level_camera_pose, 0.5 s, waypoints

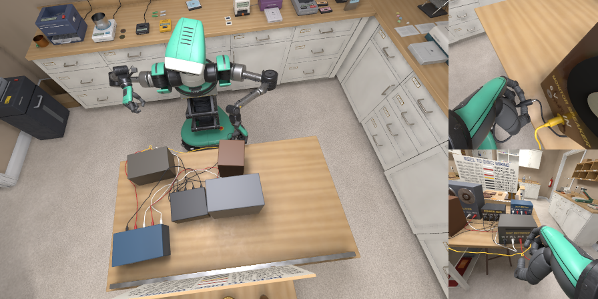R -502 891 676, 48 84 -25, -21 -17 -96, 14, tips 17 26 106, 17 68 108, 6 43 74, -10 40 66, -21 39 60. L 20 1080 541, -39 79 -47, -91 -41 6, 1, tips 18 -34 107, 21 -56 108, 7 -45 63, -11 -43 55, -22 -42 50. Base. Camera 1110, -5 90 43, 100 5 0
R375723419548584475479483404014t500500500i500500500m500500500r500500500l500500500 L505770385461579453409459506001t500500500i500500500m500500500r500500500l500500500 B500500500

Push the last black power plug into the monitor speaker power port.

R402720403548582468484472405015m499500500 L504769385437563455427431505000t504486492i500513491l501500500
